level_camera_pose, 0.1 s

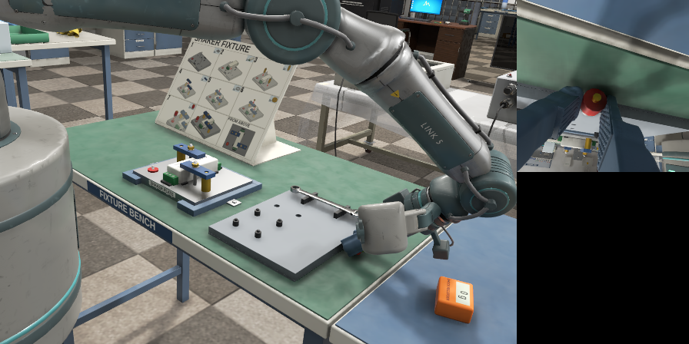R 195 430 716, -61 70 38, -60 -9 -79, 24. Base. Camera 450, 3 39 92, 100 -7 0
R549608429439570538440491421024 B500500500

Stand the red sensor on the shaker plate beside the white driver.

R549599429440571537440490421015
